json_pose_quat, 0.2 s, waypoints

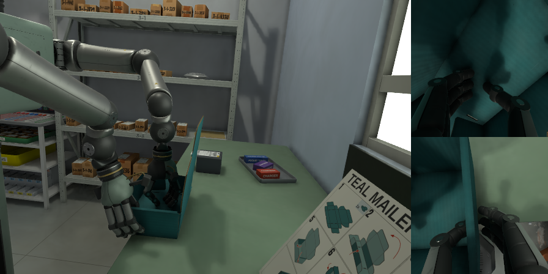R 523 -139 824, 37 0 -93, 2 -100 1, 11, tips 0 -20 146, 23 6 147, 0 8 147, -23 10 146. L 555 27 818, 2 0 -100, -82 -57 -2, 16, tips 0 15 142, 23 -18 145, 0 -18 145, -23 -19 144. Base. Camera 737 -710 1218, -8 97 -23, 99 9 7
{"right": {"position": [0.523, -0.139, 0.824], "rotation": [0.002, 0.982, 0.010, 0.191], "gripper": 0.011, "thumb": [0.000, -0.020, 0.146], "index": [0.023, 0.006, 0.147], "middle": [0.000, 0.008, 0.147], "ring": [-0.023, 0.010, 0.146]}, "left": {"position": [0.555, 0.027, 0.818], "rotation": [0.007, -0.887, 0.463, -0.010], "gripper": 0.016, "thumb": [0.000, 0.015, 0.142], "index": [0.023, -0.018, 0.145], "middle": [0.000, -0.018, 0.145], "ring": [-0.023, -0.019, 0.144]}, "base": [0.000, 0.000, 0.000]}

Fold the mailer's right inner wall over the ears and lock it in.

{"right": {"position": [0.524, -0.144, 0.826], "rotation": [-0.035, 0.981, 0.018, 0.190], "gripper": 0.000, "thumb": [0.000, -0.017, 0.144], "index": [0.023, 0.004, 0.147], "middle": [0.000, 0.004, 0.147], "ring": [-0.023, 0.005, 0.146]}, "left": {"position": [0.552, 0.026, 0.807], "rotation": [0.002, -0.887, 0.462, -0.008], "gripper": 0.027, "thumb": [0.000, 0.023, 0.145], "index": [0.023, -0.022, 0.147], "middle": [0.000, -0.022, 0.146], "ring": [-0.023, -0.023, 0.146]}}
